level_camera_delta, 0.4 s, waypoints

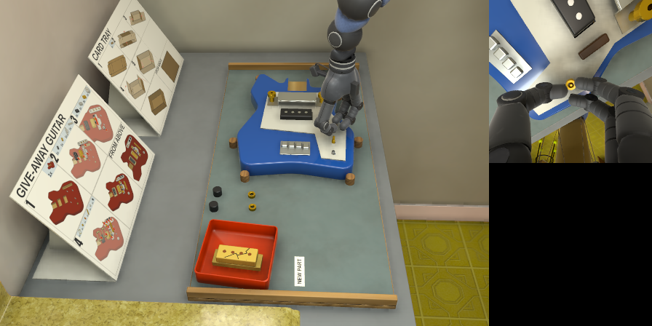R 196 838 1052, 0 100 -1, 71 0 70, 5, tips 0 -16 159, 15 15 161, -15 8 158. Base. Camera 911, -3 67 74, 100 5 0

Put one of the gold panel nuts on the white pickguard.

R500506500500500500495t500504497i500493496m500500501 B500501500
